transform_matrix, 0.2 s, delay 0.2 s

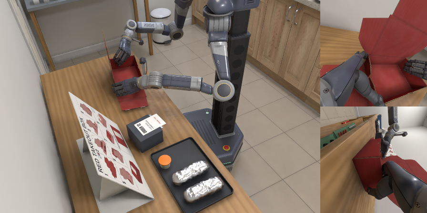R 527 -107 41, 69 26 -67, -18 96 19, 18, tips 15 21 125, 21 53 126, 4 54 125, -13 55 122, -27 55 110. L 499 105 56, -2 -84 -54, -99 -4 9, 96, tips 17 37 106, 21 -129 107, 4 -130 108, -13 -131 104, -30 -124 84. Base. Camera 559 1266 916, -13 -73 -67, -97 24 -6
right matrix: -0.698 -0.183 0.693 0.527 0.010 0.964 0.265 -0.107 -0.716 0.191 -0.671 0.041; gripper: 0.018; thumb: 0.015 0.021 0.125; index: 0.021 0.053 0.126; middle: 0.004 0.054 0.125; ring: -0.013 0.055 0.122; little: -0.027 0.055 0.110
left matrix: 0.101 -0.995 -0.017 0.499 -0.538 -0.040 -0.842 0.105 0.837 0.095 -0.540 0.056; gripper: 0.096; thumb: 0.017 0.037 0.106; index: 0.021 -0.129 0.107; middle: 0.004 -0.130 0.108; ring: -0.013 -0.131 0.104; little: -0.030 -0.124 0.084
base: 0.000 0.000 0.000

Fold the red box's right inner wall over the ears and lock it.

right matrix: -0.696 -0.266 0.666 0.528 0.018 0.922 0.387 -0.110 -0.717 0.282 -0.637 0.044; gripper: 0.000; thumb: 0.019 0.063 0.108; index: 0.019 0.029 0.115; middle: 0.004 0.045 0.120; ring: -0.012 0.050 0.120; little: -0.027 0.052 0.109
left matrix: 0.067 -0.998 0.000 0.500 -0.543 -0.036 -0.839 0.106 0.837 0.056 -0.544 0.048; thumb: -0.003 0.028 0.110; index: 0.021 -0.129 0.108; middle: 0.004 -0.130 0.109; little: -0.030 -0.125 0.084
